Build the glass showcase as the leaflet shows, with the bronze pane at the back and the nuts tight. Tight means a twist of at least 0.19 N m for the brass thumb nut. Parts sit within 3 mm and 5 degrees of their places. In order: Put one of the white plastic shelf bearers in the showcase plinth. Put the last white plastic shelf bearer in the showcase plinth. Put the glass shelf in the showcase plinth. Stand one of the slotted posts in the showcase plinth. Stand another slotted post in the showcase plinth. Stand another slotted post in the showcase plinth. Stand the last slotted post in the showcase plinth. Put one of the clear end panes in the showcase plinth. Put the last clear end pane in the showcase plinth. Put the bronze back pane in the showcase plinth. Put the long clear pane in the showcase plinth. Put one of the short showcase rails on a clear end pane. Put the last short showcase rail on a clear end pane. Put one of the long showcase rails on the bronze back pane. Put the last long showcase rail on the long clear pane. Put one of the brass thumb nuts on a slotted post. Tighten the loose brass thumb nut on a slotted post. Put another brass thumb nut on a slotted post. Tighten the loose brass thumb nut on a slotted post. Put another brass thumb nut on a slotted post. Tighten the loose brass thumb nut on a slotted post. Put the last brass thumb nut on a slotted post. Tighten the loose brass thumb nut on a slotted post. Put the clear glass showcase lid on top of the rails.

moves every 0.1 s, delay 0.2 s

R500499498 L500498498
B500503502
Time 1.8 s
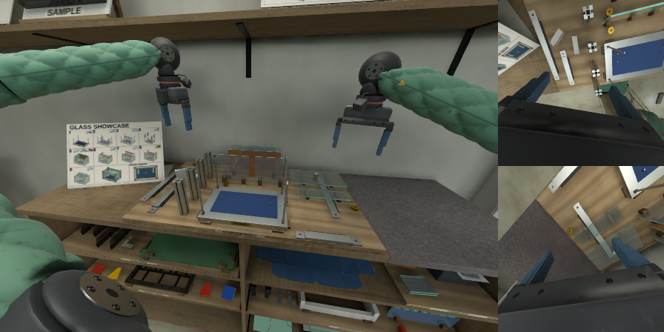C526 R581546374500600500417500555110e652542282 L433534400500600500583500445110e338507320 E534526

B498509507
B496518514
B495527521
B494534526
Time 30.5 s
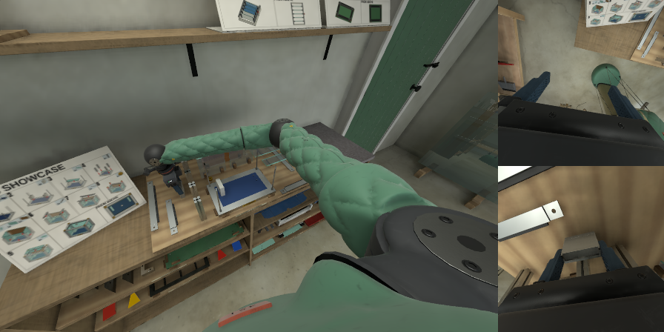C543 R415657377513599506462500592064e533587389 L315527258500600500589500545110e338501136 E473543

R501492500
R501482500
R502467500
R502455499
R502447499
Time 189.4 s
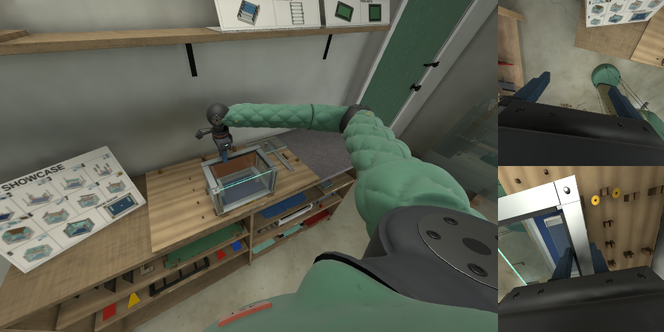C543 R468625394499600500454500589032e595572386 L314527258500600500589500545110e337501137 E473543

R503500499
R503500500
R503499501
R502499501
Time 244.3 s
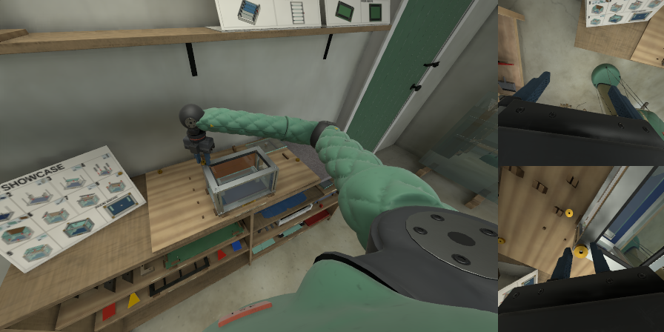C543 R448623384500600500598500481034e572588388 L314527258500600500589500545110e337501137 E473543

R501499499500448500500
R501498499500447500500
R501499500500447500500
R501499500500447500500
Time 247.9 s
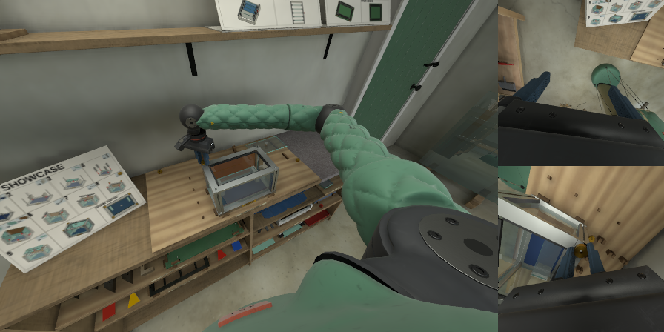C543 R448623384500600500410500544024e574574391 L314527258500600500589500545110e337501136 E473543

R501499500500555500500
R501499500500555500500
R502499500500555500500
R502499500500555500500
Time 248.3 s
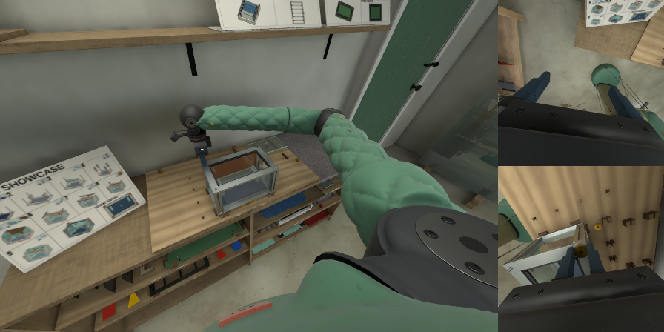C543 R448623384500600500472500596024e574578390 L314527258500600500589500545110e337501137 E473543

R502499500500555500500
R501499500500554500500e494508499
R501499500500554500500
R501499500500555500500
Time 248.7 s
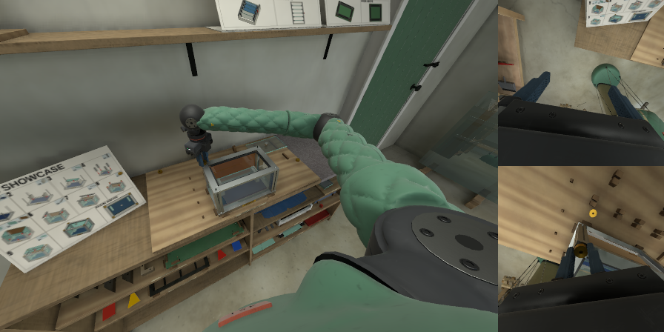C543 R448623384500600500553500585024e574582390 L314527258500600500589500545110e337501137 E473543

R502499500500554500500
R502499500500554500500
R502499500500554500500
R502499500500554500500e494508499
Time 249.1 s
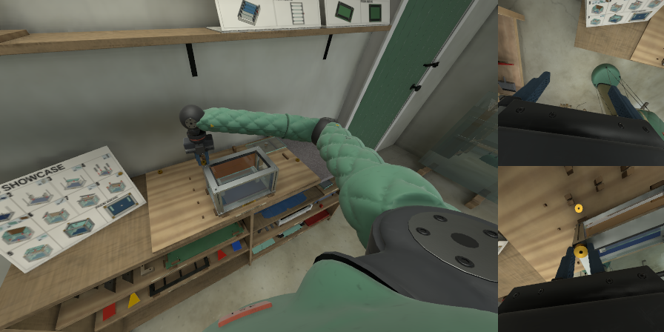C543 R448623384500600500598500518024e573586389 L314527258500600500589500545110e337501137 E473543

R502499500500555500500
R502499500500553500500
R502499500500542500500
R502499500500525500515
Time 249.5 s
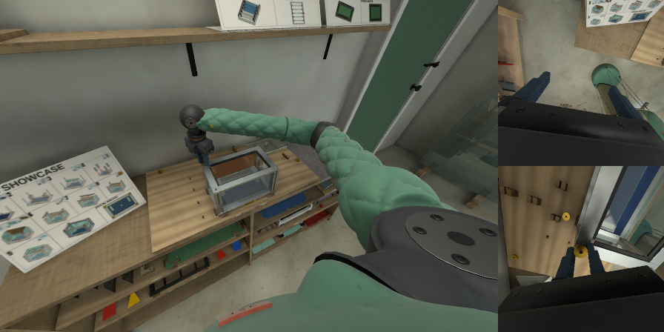C543 R448623384500600500580500440024e572590388 L314527258500600500589500545110e337501137 E473543

R502499500500493500510
R502499500500463500500
R501498499500449500500
R501498499500447500500
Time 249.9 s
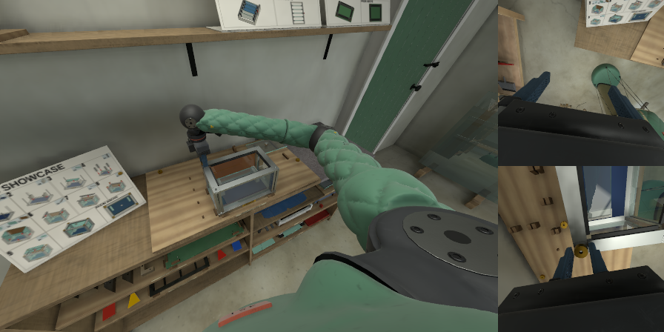C543 R448623385500600500557500418039e572592387 L314527258500600500589500545110e337501137 E473543

R501498499500447501500
R501499499500448501500
R501498499500448500500
R502498499500447500500
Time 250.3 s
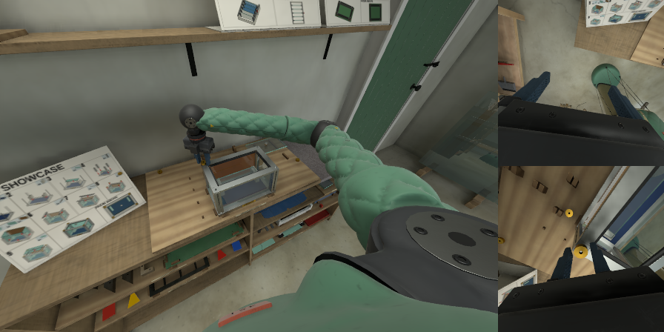C543 R448623384500600500598500482034e573588388 L314527258500600500589500545110e337501136 E473543

R502499499500447500500e498489503
R501499500500448501500
R501499500500448501500
R501499499500448500500
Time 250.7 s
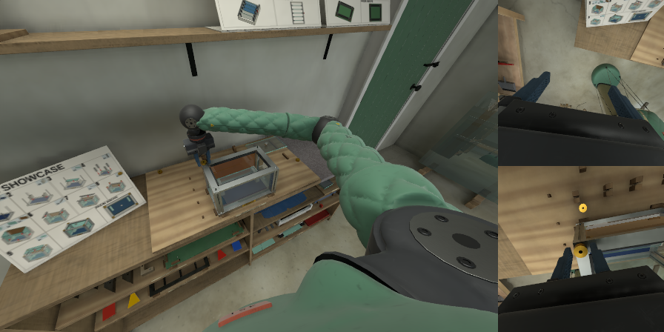C543 R448623384500600500581500558034e573583389 L314527258500600500589500545110e337501136 E473543

R502498499500447500500
R501498500500447500500
R501499500500447500500
R502499499500448500500
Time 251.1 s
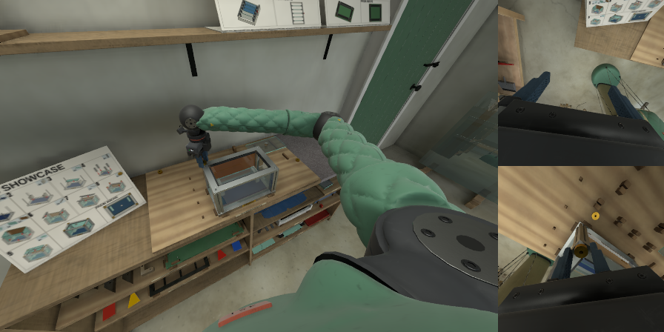C543 R448623384500600500516500599034e574580390 L314527258500600500589500545110e337501136 E473543

R502498499500447501500
R501498500500447501500
R502499500500448500500e496493502
R502499499500448500500
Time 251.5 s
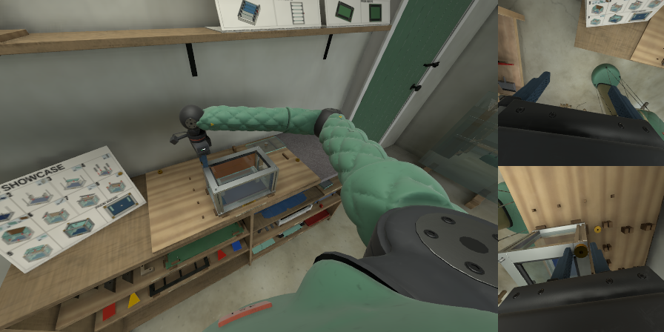C543 R448623384500600500440500580034e574577390 L314527258500600500589500545110e337501136 E473543

R501498499500448500500
R501499500500448500500
R502499500500447500500
R502498499500447500500
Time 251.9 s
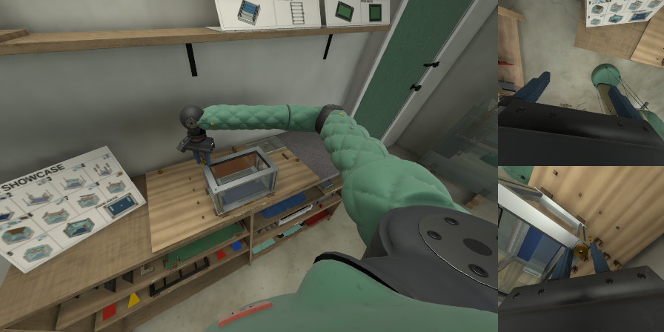C543 R448623384500600500401500513034e574574391 L314527258500600500589500545110e337501136 E473543

R501498499500447500500
R501499500500447500500e495493502
R502499500500447500500
R502498499500452500500
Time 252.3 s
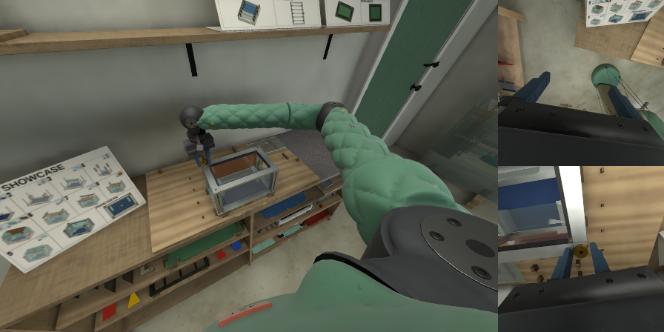C543 R448623384500600500422500438034e574571391 L314527258500600500589500545110e337501136 E473543

R501498499500471500500
R501499500500490500500
hold
hold
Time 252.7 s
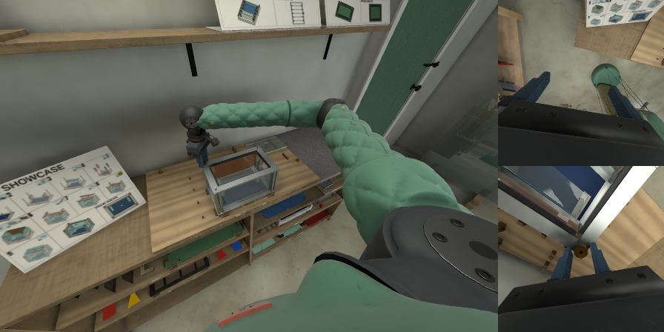C543 R448623384500600500476500403034e574569392 L314527258500600500589500545110e337501136 E473543

R502498499500523501466
R502498499500546501500
R502499499500554500500
R501499500500556500500e494506500
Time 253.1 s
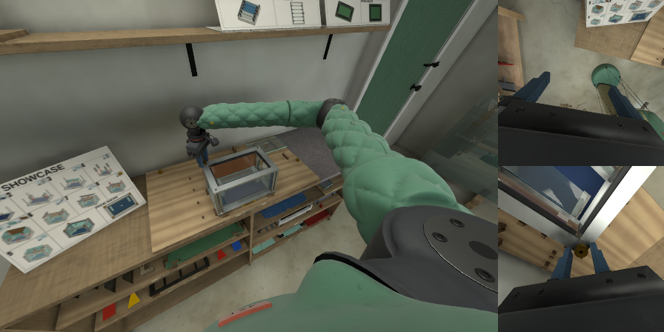C543 R448623384500600500464500407033e574569392 L314527258500600500589500545110e337501136 E473543

R501499500500555500500
R501499500500555500500
R501499500500555500500
R502499500500555500500
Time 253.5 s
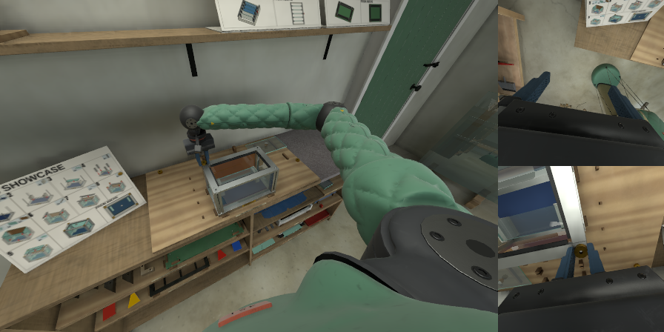C543 R448623384500600500407500463024e574572391 L314527258500600500589500545110e337501136 E473543

R502499500500555500500e495506500
R502499500500555500500
R502499500500554500500
R502499500500554500500
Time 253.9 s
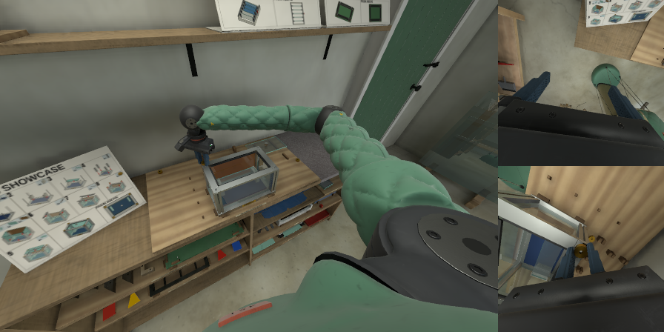C543 R448623384500600500410500544024e574575391 L314527258500600500589500545110e337501137 E473543

R502499500500555500500
R502499500500554500500
R502499500500554500500
R502499499500555500500e495508499
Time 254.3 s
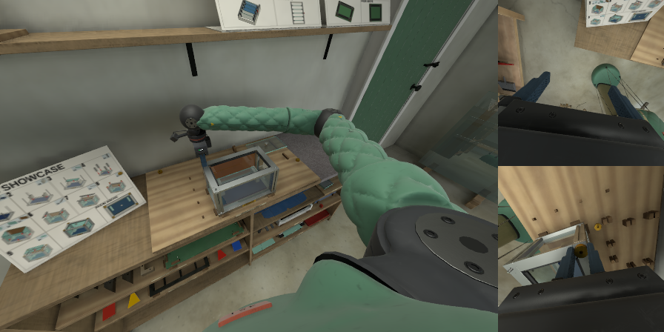C543 R448623384500600500473500596024e574578390 L314527258500600500589500545110e337501137 E473543

R502499499500554500500
R502499499500555500500
R502499499500555500500
R502499499500554500500e494509499
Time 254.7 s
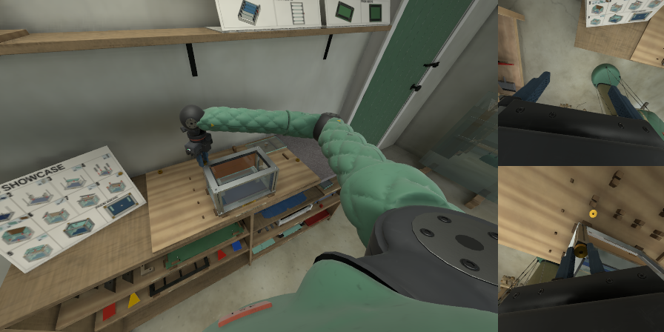C543 R448623384500600500552500585024e574582389 L314527258500600500589500545110e337501136 E473543

R502499499499554500500
R502499499499555500500
R502499499500555500500
R502499499500555500500
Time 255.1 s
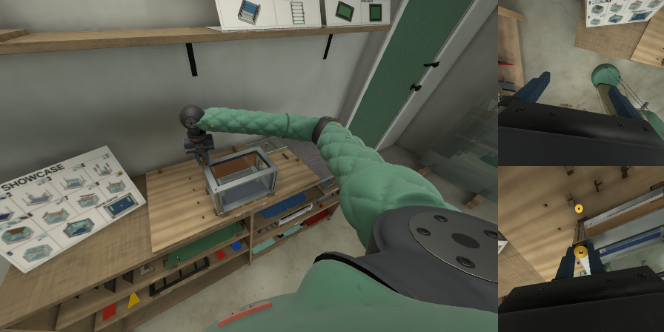C543 R448623384500600500598500518024e573585389 L314527258500600500589500545110e337501136 E473543

R501499499500554500500
R501499499500553500500e494510498
R501499499500541500500
R501499499500524500515
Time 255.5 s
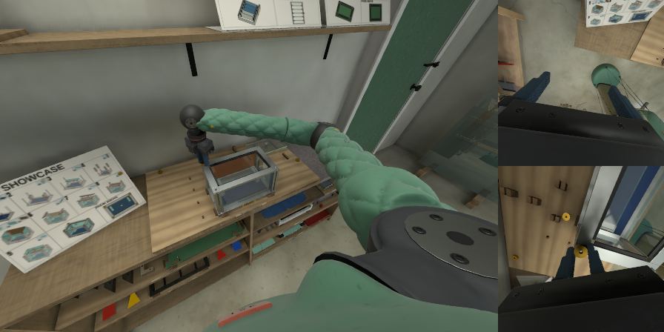C543 R448623384500600500579500439024e572591387 L314527258500600500589500545110e337501136 E473543

R501499499500492500510
R501499499500463500500
R501499499500450500500
R502498500500446500500
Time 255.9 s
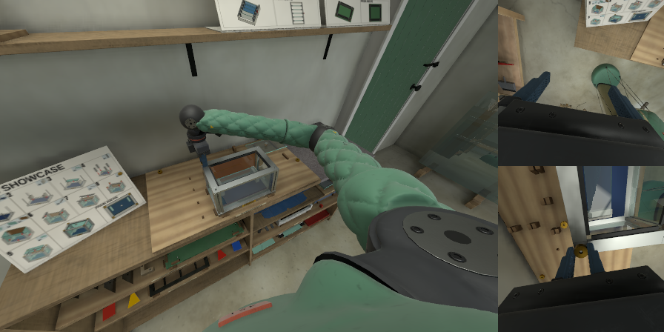C543 R448623384500600500557500418024e572592387 L314527258500600500589500545110e337501136 E473543

R502498500500447501500
R502499500500447501500
R502498500500448500500
R501498499500447500500
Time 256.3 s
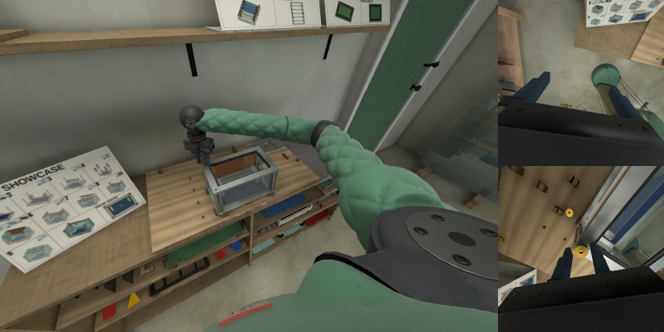C543 R448623384500600500599500483034e573588388 L314527258500600500589500545110e337501136 E473543

R501499499500446500500
R501499500500447500500e497490503
R501498500500448500500
R502498499500448501500
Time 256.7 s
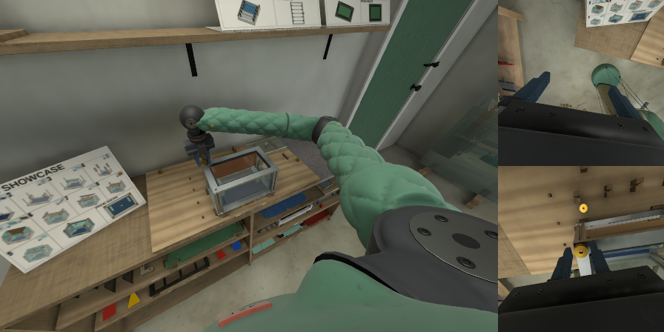C543 R448623384500600500580500559034e573584389 L314527258500600500589500545110e337501136 E473543

R502499499500447501500
R502498500500447500500
R501499499500447500500
R501499499500448500500
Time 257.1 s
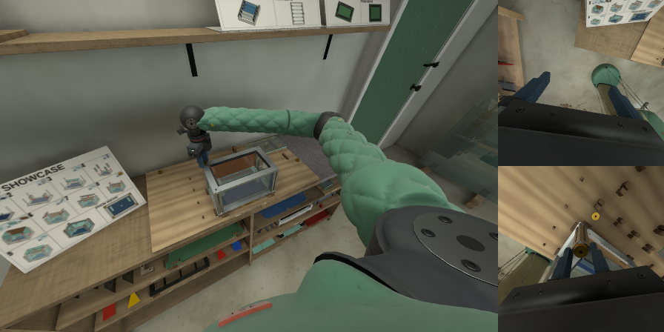C543 R448623384500600500513500599034e574580390 L314527258500600500589500545110e337501136 E473543

R501498500500448500500
R502498500500447500500
R502499499500447500500e497493502
R502499499500447501500
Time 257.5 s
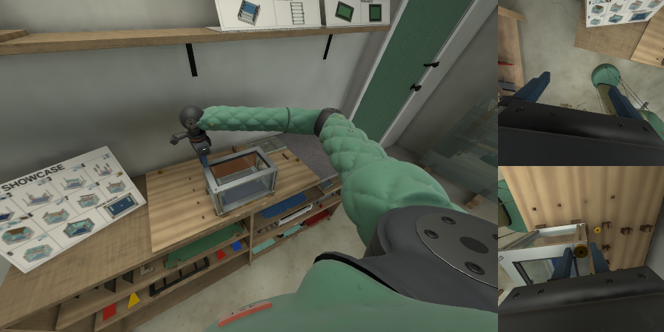C543 R448623384500600500438500578034e574577391 L314527258500600500589500545110e337501136 E473543

R501498500500446501500
R502499500500446500500
R501499499500447500500
R501499499500447500500
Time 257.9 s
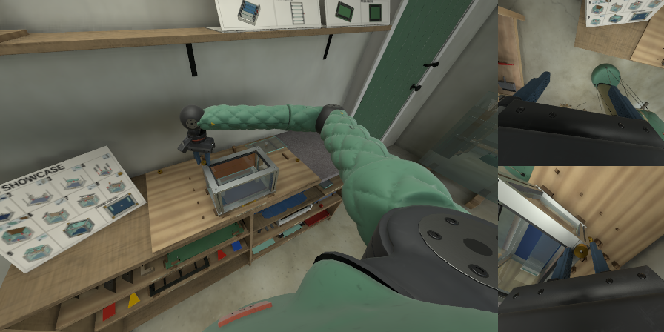C543 R448623384499600500400499509034e574574391 L314527258500600500589500545110e337501136 E473543

R501498500500447500500
R502498500500447500500e495492502
R502499499500447500500
R502499499500452500500
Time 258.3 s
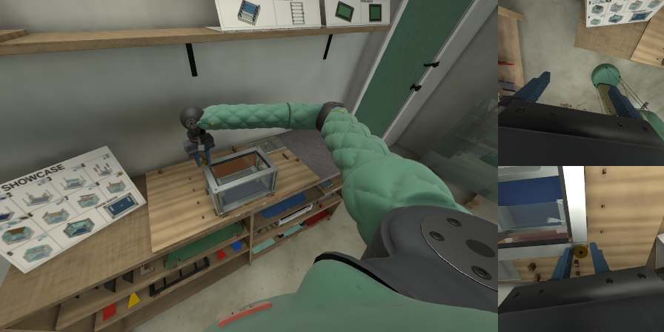C543 R448623384500600500425500434034e574571391 L314527258500600500589500545110e337501136 E473543

R501498500500470500500
R501498500500489500500
hold
hold
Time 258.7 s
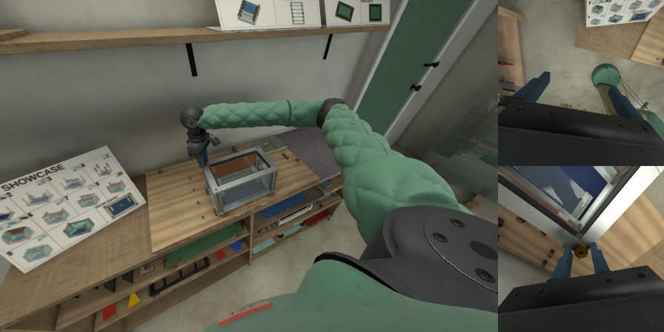C543 R448623384500600500481500402034e574568392 L314527258500600500589500545110e337501136 E473543

R502499499500523500466
R502499499500547500500
R501499500500555500500
R501498500500555500500
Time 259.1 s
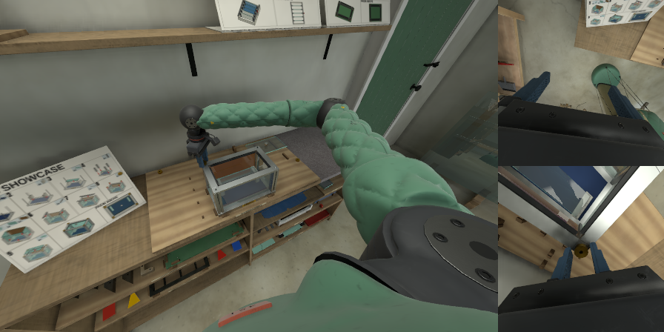C543 R448623384500600500470500405034e574569392 L314527258500600500589500545110e337501136 E473543

R501498500501554500500e495506500
R501498500501555500500
R501498500500554500500
R502498500500556500500
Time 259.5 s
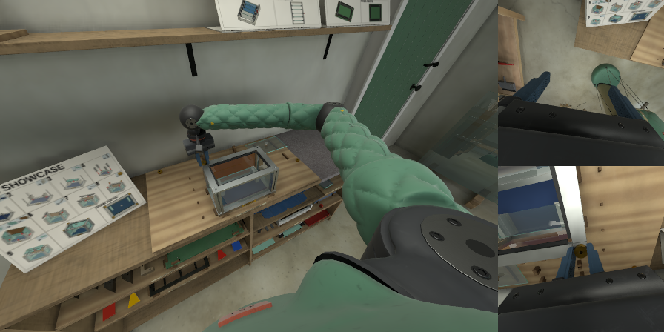C543 R448623384500600500409500459022e574572391 L314527258500600500589500545110e337501136 E473543

R502498500500555500500e496505500
R502498500500555500500
R502498500500556500500
R502498500500554500500
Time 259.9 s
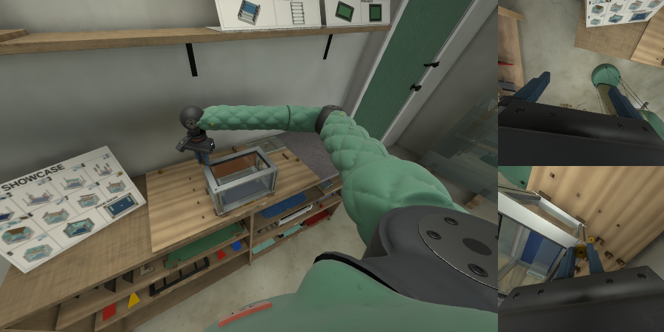C543 R448623384500600500408500539022e574574391 L314527258500600500589500545110e337501136 E473543

R502498500500546500500
R502498500500538500500
R502498500500535500500
R502498500500534500500
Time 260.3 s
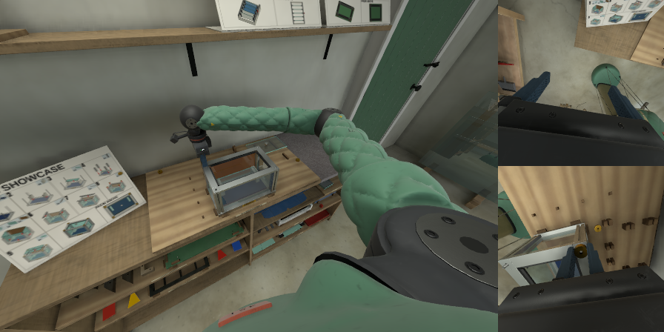C543 R448623384500600500462500593022e574577390 L314527258500600500589500545110e337501136 E473543

R502498500500534500500
R502498499500535500500e495504500
R502498499500535500500
R502498499500535500500
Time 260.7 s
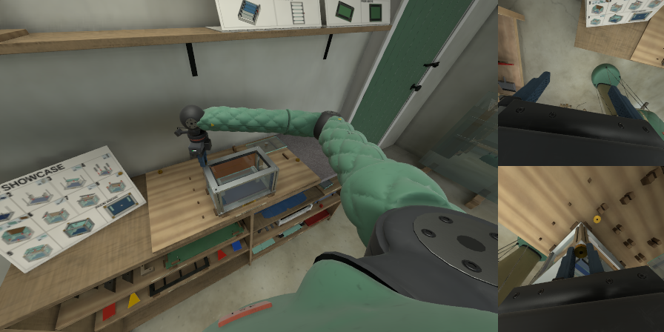C543 R448623384500600500514500599022e574580390 L314527258500600500589500545110e337501136 E473543

R502498499500534500500
R502498499500533500500
R502498499500534500500
R502498499500534500500
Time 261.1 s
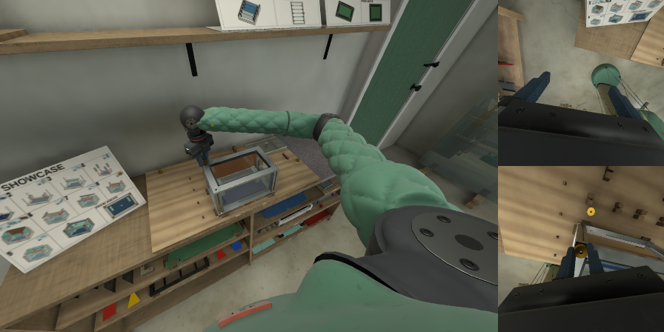C543 R448623384500600500562500578022e574582389 L314527258500600500589500545110e337501136 E473543

R502498499500534500500
R502498499500534500500
R502498499500534500500e494504500
R502498499500534500500
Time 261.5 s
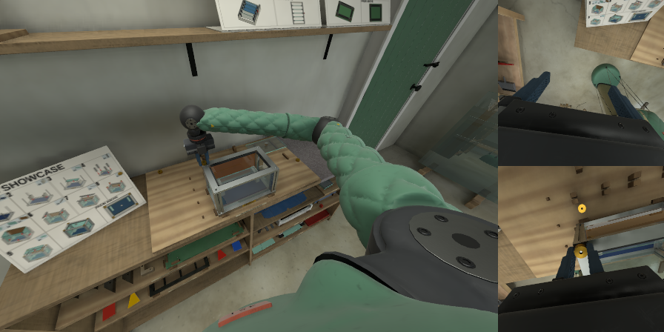C543 R448623384500600500593500537022e573585389 L315527258500600500589500545110e337501136 E473543

R502498499500535500500
R502498499500535500500
R501498499500535500500
R501498499500533500500
